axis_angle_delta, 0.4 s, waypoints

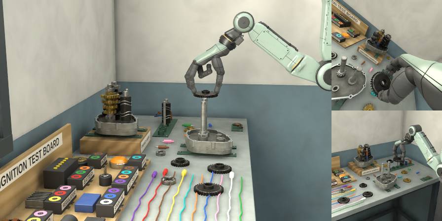R 458 163 192, 1 -1 -100, 94 35 0, 61, tips 19 19 149, 31 97 150, 9 101 150, -13 51 67. Base. Camera -238 1652 457, 49 -85 -21, -87 -50 0

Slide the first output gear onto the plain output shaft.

position: -3.5 8.6 2.6; rotation: 0.17 0.08 0.98 2.8; gripper: 4.7; thumb: 0.5 4.5 -1.4; index: -0.2 -2.1 -0.3; middle: -0.1 -2.5 -0.6; ring: 0.0 0.0 0.0
